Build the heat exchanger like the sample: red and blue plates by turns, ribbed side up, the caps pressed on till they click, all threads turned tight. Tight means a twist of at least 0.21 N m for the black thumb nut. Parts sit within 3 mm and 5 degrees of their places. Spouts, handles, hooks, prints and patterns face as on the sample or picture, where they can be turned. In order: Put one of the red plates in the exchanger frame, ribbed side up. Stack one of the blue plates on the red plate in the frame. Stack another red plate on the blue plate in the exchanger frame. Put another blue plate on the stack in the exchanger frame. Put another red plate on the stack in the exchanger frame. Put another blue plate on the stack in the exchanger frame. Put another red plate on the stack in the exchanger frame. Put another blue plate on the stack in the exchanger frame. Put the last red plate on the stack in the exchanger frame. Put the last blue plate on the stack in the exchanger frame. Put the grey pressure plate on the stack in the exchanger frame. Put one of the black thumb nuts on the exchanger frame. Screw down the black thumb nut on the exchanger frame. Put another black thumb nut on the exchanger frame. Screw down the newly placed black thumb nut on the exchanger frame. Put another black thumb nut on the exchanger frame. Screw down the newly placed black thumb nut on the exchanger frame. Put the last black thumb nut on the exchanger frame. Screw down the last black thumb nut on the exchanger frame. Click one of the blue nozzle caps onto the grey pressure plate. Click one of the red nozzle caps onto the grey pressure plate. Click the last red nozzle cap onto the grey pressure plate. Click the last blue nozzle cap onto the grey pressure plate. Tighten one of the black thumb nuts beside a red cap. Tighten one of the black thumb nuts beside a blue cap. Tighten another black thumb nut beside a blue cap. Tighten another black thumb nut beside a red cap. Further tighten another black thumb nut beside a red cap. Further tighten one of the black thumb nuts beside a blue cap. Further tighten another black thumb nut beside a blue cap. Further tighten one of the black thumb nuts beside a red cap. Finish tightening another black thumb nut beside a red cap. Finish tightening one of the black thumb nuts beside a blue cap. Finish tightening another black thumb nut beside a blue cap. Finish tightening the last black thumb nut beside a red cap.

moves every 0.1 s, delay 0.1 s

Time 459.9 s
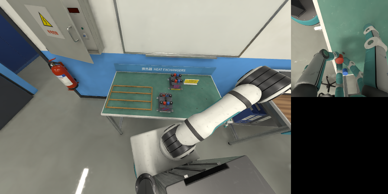C555 R660694340500600500593500537017t500485646i594470643m510513647r490514646l407470644e597560306

R487484505500497500500t500524484i496501502l503501501
R472468511500493500500
R456457517500488500500
R444458522500485500500t500526482m485480483r515481484
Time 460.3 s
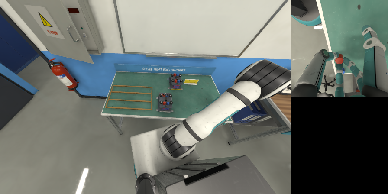C555 R651685344500600500590500544017t500485646i590471645m510513647r490514646l411471645e590554305

R439469524500484501500t500528480m483478481r516479482
R438483525500483501500
R437494525500483501500
R437499525500483501500
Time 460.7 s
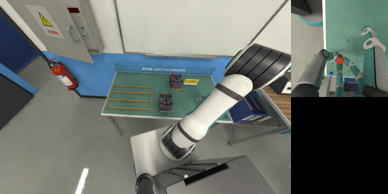C555 R626674354500600500576500565016t500485646i590471645m509513647r490514646l411471645e573541305

R438500525500483501500
R437500525500484501500
R437499525500484500500
R438499524501483500500
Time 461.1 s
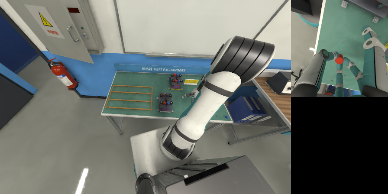C555 R599674365500600499558500581016t500485646i589471645m509513647r490514646l411471645e561538307

R438500524501483501500
R438500525500483501500
R438499525500483501500
R439499525500483501500
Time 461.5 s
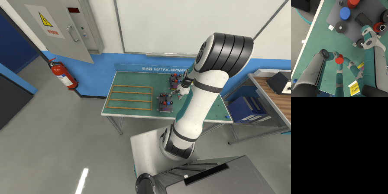C555 R572674376501600500535500594016t500485646i589471645m509513647r490514646l411471645e551536310

R442500523500484501500
R450500520501487501500
R461500516501490501500
R477503510500494501500
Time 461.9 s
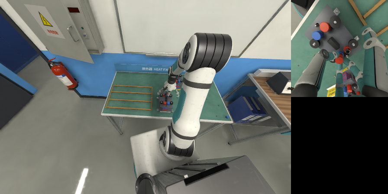C555 R549674385501600500515500599016t500485646i589471645m509513647r490514646l411471645e542538314

R490507504500497501500
hold
R500501500
hold
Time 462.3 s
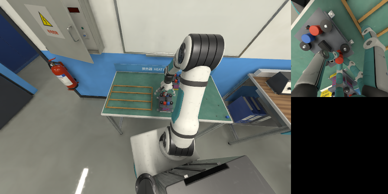C555 R544676387500600500510500599016t500485646i589471645m509513647r490514646l411471645e540539317

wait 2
R501499499
R502500499
R502500499
R502499499
hold
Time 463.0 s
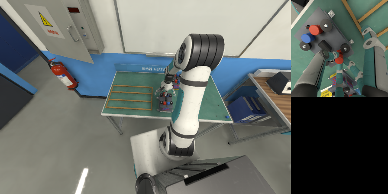C555 R544676387500600500510500599016t500485646i589471645m509513647r490514646l411471645e540539317

hold
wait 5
R499501499
R498502499
R499502499
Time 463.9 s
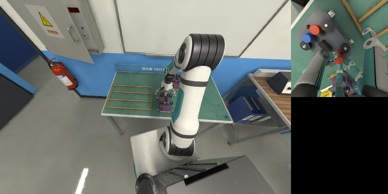C555 R544676387500600500510500599016t500485646i589471645m509513647r490514646l411471645e540539317

R500502499
R501504499
R501506499
R500507499
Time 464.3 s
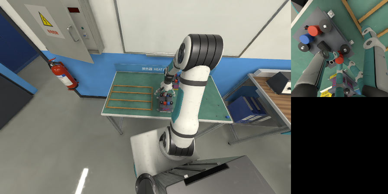C555 R544678387500600500510500599016t500485646i589471645m509513647r490514646l411471645e540540318

R500507499
R501506499
R501505499
hold
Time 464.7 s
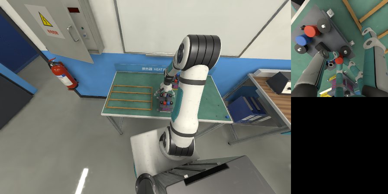C555 R544680387500600500510500599016t500485646i589471645m509513646r490514646l411471645e540541320

hold
R500502498t500522486m488483488r512484488
R500500498t500508496m496494497r505494497
R501500499t500499500m501500500r501500500
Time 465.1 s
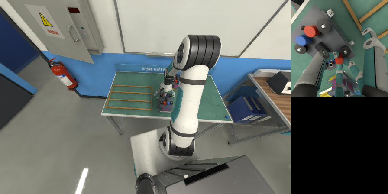C555 R544680387500600500510500599016t500484646i589471645m509513646r490514646l411471645e540541320

R501499499r500500499
Rt500500499m500500499r500500499
R500498498t500500499m500501499r500501499
R501495499t500498500m501502500r499502500
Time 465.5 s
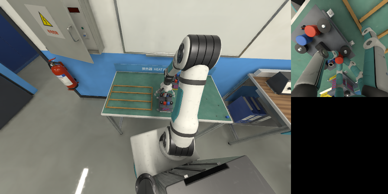C555 R544680387500600500510500599020t500482647i589471645m511514647r489515646l411471645e540541320

R502491500t500495500i508498496m503504500r497504500l492498496
R502489500t500495500i513496492m503504500r497504500l487496492
R501489499t500497500i513496492m502503500r498502501l487496492
R500493499i513496491m501501500r500500501l487496491
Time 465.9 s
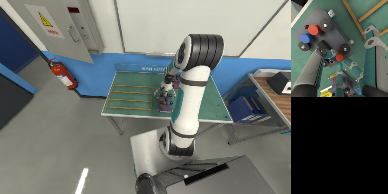C555 R544676387500600500510500599030t500477646i600468639m513519647r486519646l401468639e540539317

Ri511496492l491497494
Ri509497493l493498495
Rt500502500i506498495m499499500r501498500l493498494
Rt500505500m497496500r503496500l495498496
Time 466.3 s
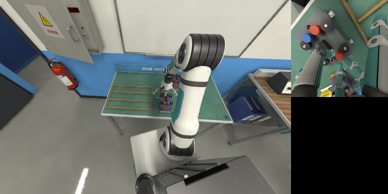C555 R544675387500600500510500599030t500477647i611464631m513519647r486518647l391465633e540539317

R501498499t500508500m495493500r505493500
Rt500510500m494491500r504495500
Rt500505500m497495500r504495500
Rt500503499m498497499r502497499
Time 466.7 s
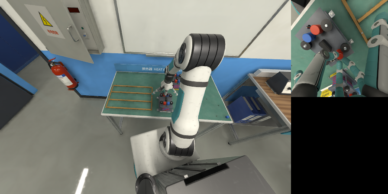C555 R544675387500600500510500599014t500486647i612464630m509512647r490513647l387463629e540539317

Rt500506497i500501500m496495497r505494497l501501501
Rt500501500i501500499m499498500r501498499l501500500
Rt500502499i501500499m498498499r502497499
Rt500506496i499500500m495494496r505494496l504501504
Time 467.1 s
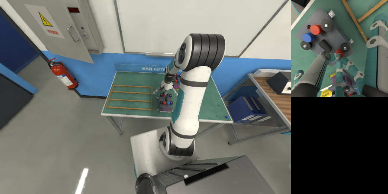C555 R544675387500600500510500599006t500490645i610464632m507508646r493509646l388464630e540539317

Rt500499501i502499498m499500500r501500500l499500499
Rt500501500m498499499r502499499l499500500
R500500499t500503498i501499499m496497497r504497497l502501502
Rt500498502i504499496m500502501r500502501l497499497
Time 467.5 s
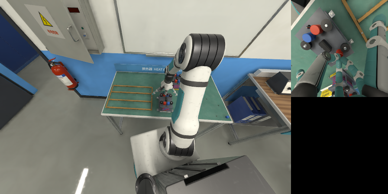C555 R544675387500600500510500599003t500491645i610464632m507507645r493507646l390464632e540539317

Ri503499497l497499497
R501500500
R501501500i503499497
R500503499i503499497r501500500l497499497
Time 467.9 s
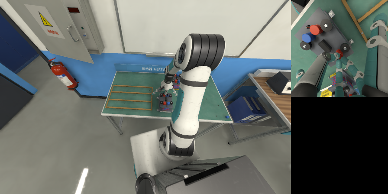C555 R544676387500600500510500599006t500489647i611464631m507508646r493509646l389464631e540539317

R500505499m499501500
R500508498
R500510498
R500512498m499502501r502501501
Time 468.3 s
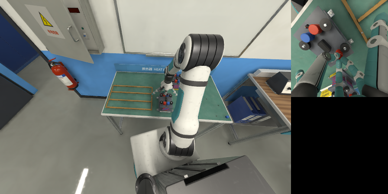C555 R544676388500600501510499599006t500489647i611464631m507507646r493508646l388464630e540539318

R500514498t500501499r502502501
hold
Rm499504502
Rm498504502r502503502
Rm498505502
Rr503504502
R500510497t500503499m498506502
R500506497t500500499m500509503r501507503
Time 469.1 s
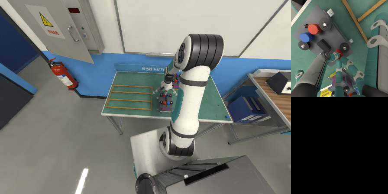C555 R544676388500600501510499599005t500488647i612464630m507507646r493507646l388464630e540539319

R500502497t500498499m500510502r501509502
R500497498m501510502r500509502
R500490499m501509502r500508502
R503485499t500498501m502502500r498502500
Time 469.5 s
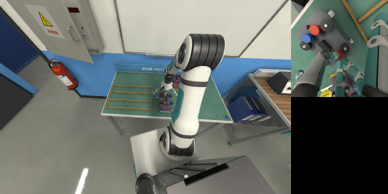C555 R544675387500600500510500599013t500487646i612464630m507514647r493513647l388464630e540539317

R513487495500502500500t500495501m503500499r496501499
R526493490500505500500t500492501m505501499r494502499
R543497485500509500500t500490500m506504499r494505499
R556499480500511500500
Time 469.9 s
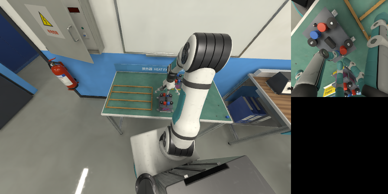C555 R550671385500600500514500599022t500482647i612464630m510516647r490516647l388464630e542537313

R562500478500512500500
R564500478500513500500m501502500
R564500478500513499500r499501500
R564500477500513499500
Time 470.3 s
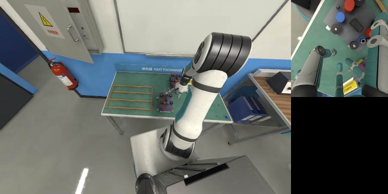C555 R575671377499600500531500595034t500475646i612464630m515520646r486520646l388464630e550536309

R564500477500513499500
R565499477499513499500
R564499478499513499500
R564500478500513499500
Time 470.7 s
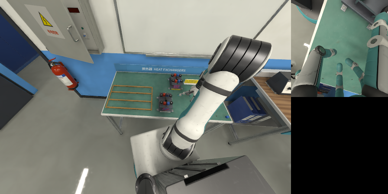C555 R603671367499600500549500587035t500475646i612464630m515521646r485521646l388464630e561538307

R564500478500512499500
R564499478500512499500
R564500478499513499500
R564500478499513499500
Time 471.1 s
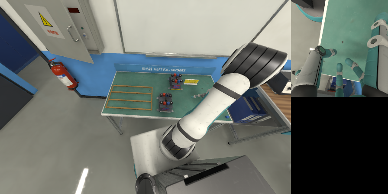C555 R630671358499600501565500576035t500475646i612464630m515521646r485521646l388464630e573542306

R563500478500513499500
R562500478500513499500
R562503478500513499500
R560509479500512499500
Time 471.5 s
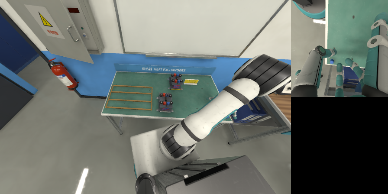C555 R658671349499600500578500562035t500475646i612464630m515521646r485521646l388464630e587551305

R553522482500511499500
R542535485500509499500
R526541491500505499500
R512540496500502499500
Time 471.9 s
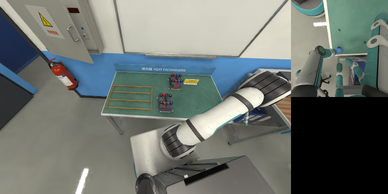C555 R681681341499600500587501548035t500475646i612464630m515521646r485521646l388464630e602566304

R503530499500501499500
R499518500
R498507500
R499502500
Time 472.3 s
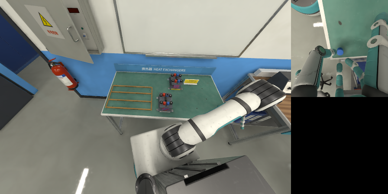C555 R685694340500600500589500546035t500475646i612464630m515521646r485521646l388464630e608574305

hold
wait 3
R498499500
R497498500
hold
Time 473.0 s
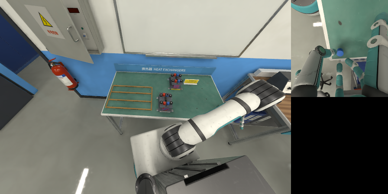C555 R685695340500600500589500546035t500475646i612464630m515521646r485521646l388464630e608575305

R499499500
hold
hold
hold
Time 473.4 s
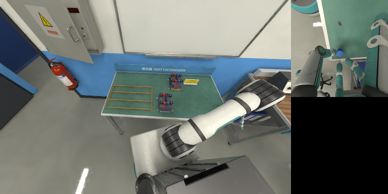C555 R685695340500600500589500546035t500475646i612464630m515521646r485521646l388464630e608574305

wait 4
R499504500
R498509501
R498512501
R499512501
R499510500
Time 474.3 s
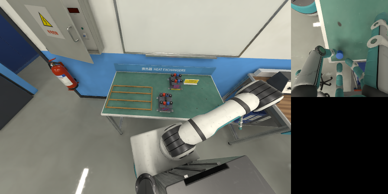C555 R684698340500600500589500546035t500475646i612464630m515521646r485521646l388464630e608576306

R499507500t500501500i501500499m499499500r501499500l499500499
R499504500t500505500m498496500r503496500
hold
Rt500505500i502499498m497496500r503496500
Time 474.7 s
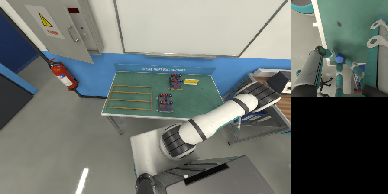C555 R684702340500600500589500546032t500476646i611464631m514520646r486520647l389464631e609579307

Rt500505500m497496500r503496500
Rt500505500m497496500r503496500
Rt500505500m497496500r503496500
Rt500501499m499499499r501499499
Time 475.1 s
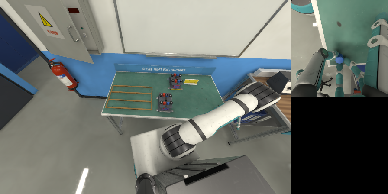C555 R684702341500600500589500546021t500482647i612464630m511515647r489515647l389464631e609579307

Rt500511493i499500501m494491494r506491494l500500499
R499498499t500522485i496501504m488484487r512483487l502501502
R499495499t500528479i493502506m484479482r516478482l505501504
R499491500t500527480i493503506m485479483r515479483l506502505
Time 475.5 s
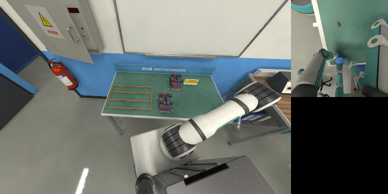C555 R684701340500600500589500546017t500484646i610464631m510514646r490514646l392465634e609578306

R499488500i494502505l506502505
R499484500t500526482i494502505l506502504
R500483500i494502504
R499489500
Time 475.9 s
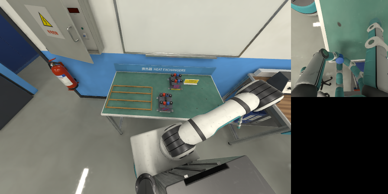C555 R684696341500600500589500546016t500485645i603467638m510514646r490513646l399467639e608575306

R499496499i497501502l505502503
Ri495501503l507502504
hold
R498498500i496501502l505501503
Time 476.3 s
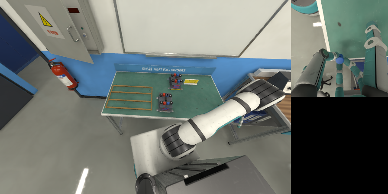C555 R684694340500600500589500546016t500485645i597468641m510514646r490513646l405469642e607574306

R494492502500499500500i497501501l504501502
R487483505500497500500
R470468510500493500500i497501502
R453456516500489500500i496502502l501501500
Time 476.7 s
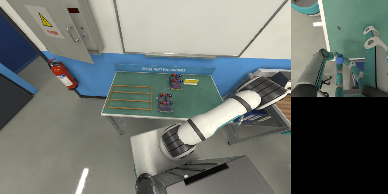C555 R680690342500600500587500549016t500485645i593469643m510514646r490513646l409470645e605571306

R441460520500487500500
R436473522500486500500
R435487522500485501500
R435495522500485501500
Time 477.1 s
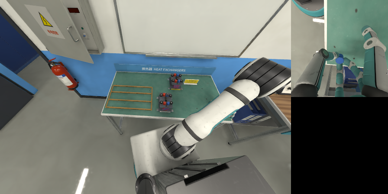C555 R655675351501600500575499566016t500485645i589471645m510514646r490513646l410471645e589552306

R435499523500485501500
R435499523500485501500
R435499522500485501500
R435499521500485500500
